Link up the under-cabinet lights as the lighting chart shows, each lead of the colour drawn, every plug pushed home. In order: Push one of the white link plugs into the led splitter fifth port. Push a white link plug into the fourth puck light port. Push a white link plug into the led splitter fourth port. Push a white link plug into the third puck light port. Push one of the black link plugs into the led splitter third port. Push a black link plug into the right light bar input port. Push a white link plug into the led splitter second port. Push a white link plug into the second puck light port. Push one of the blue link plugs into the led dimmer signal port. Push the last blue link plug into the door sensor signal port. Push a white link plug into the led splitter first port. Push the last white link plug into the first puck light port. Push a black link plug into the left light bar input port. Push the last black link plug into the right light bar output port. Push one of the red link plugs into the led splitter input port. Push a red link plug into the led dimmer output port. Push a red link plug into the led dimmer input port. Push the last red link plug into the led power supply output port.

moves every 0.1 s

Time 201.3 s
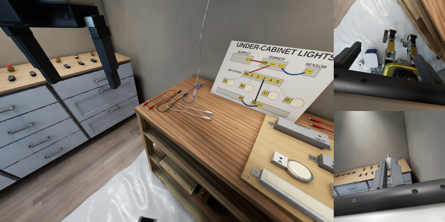C541 R528455383430487571571500570010e579505287 L464524295500600500599500485110e401478261 E508541

hold
hold
hold
hold
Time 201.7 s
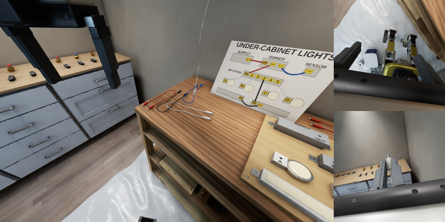C541 R528455383430487571571500570010e579505287 L464524295500600500599500485110e401478261 E508541

hold
hold
hold
hold
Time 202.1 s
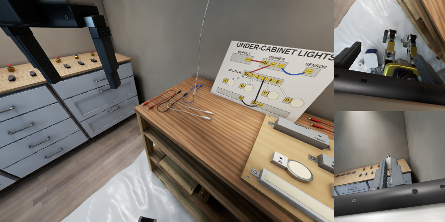C541 R528455383430487571571500570010e579505287 L464524295500600500599500485110e401478261 E508541

hold
hold
hold
hold
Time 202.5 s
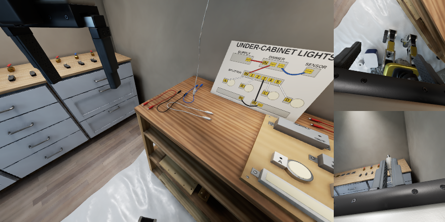C541 R528455383430487571571500570010e579505287 L464524295500600500599500485110e401478261 E508541

hold
hold
hold
hold
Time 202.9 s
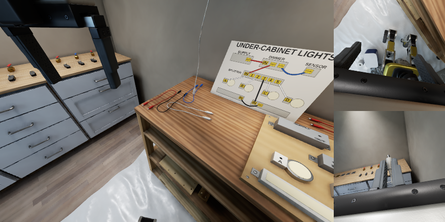C541 R528455383430487571571500570010e579505287 L464524295500600500599500485110e401478261 E508541

hold
hold
hold
hold
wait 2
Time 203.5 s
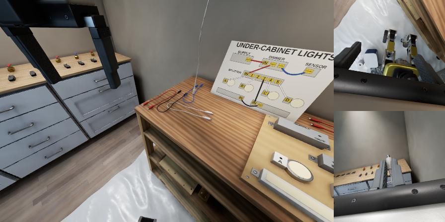C541 R528455383430487571571500570010e579505287 L464524295500600500599500485110e401478261 E508541

hold
hold
R504506494499497499500
R509515487497493498500
R516528478495488495500
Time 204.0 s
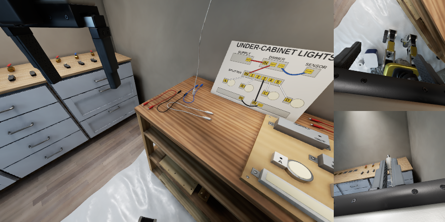C541 R530458380427489568568500573010e583507287 L464524295500600500599500485110e401478261 E509541

R521539470493484492500
R526548463491482488500
R528553459490481484500
R530556457490481480500
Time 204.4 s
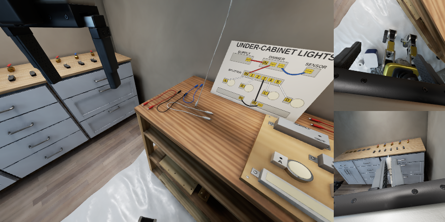C541 R541477366413510549549500587010e597515282 L464524295500600500599500485110e401478261 E508541

R531557457490481478500
R533556457491482477500
R534555457492483477500
R536553457494485478500
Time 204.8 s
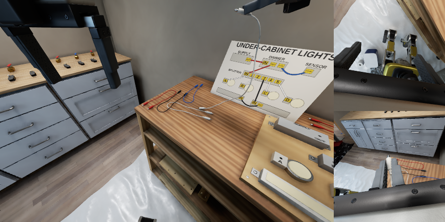C541 R554501348413543523525500597010e606519276 L464524295500600500599500485110e401478261 E508541

R539552458495486479500
R541551459496487479500e522509477
R542551460497488478500e522507475
R544550461498491476500e523506470
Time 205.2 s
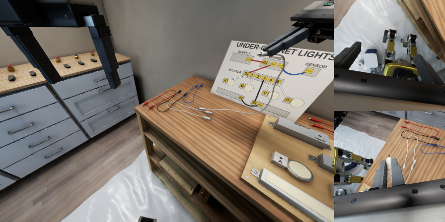C541 R571522330427569506507500600010e616523266 L464524295500600500599500485110e401478261 E508541

R546550462499493474500e522506469
R548548463499493472500
R549547464500493469500
R550544465501491467500
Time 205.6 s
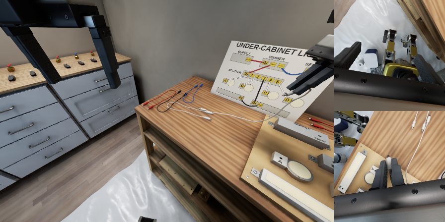C541 R592544314461592499497499600010e624526252 L464524295500600500599500485110e401478261 E508541

R551540465502488466500
R552535466504485467500
R553530467506482468500
R554525466508481471500
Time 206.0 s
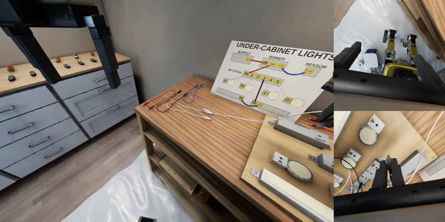C541 R614559300509600503475500597010e630530234 L464524295500600500599500485110e401478261 E508541

R554520466509481474500
R554516464509483478500
R552514463509487481500
R546518465508495485500e484500436
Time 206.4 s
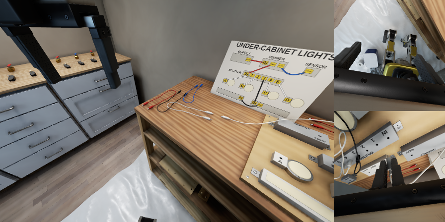C541 R637567285539590522452500588010e628530203 L464524295500600500599500485110e401478261 E508541

R538525470506501489500
R526529479504503493500
R515529487502503496500
R506521494501503498500
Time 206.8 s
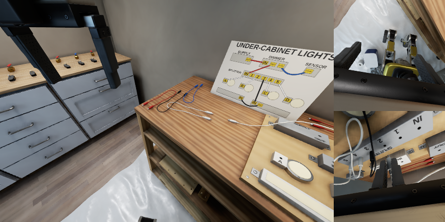C541 R649579275550583526454500589010e623529189 L464524295500600500599500485110e401478261 E508541

R502513498
R500506500
hold
hold
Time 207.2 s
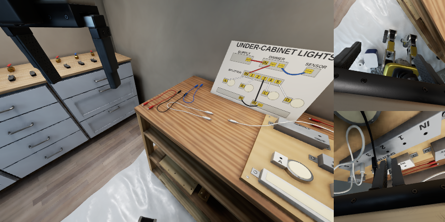C541 R649582274551582526455500589010e623529189 L464524295500600500599500485110e401478261 E508541

hold
R500501500
R499502500500500499500
R499504500
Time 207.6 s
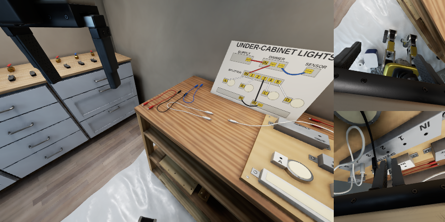C541 R649583274551582526455500589010e623529189 L464524295500600500599500485110e401478261 E508541

R499505500501500499500
R500506500
R500507499
R500508499
